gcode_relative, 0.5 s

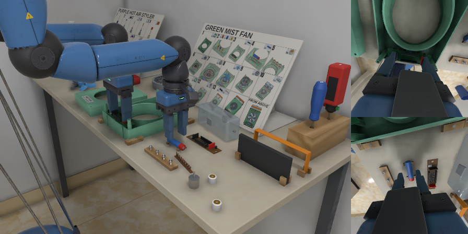R 429 -247 44, 0 0 -100, 100 -2 0, 34. L 360 -66 60, 0 0 -100, -2 -100 0, 71. Base. Camera -55 -854 451, 57 71 -42, 78 -62 0

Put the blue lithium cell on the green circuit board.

T2 G91 G1 X0.0 Y-0.2 Z-11.4 A0.0 B0.0 C0.0 S60.0
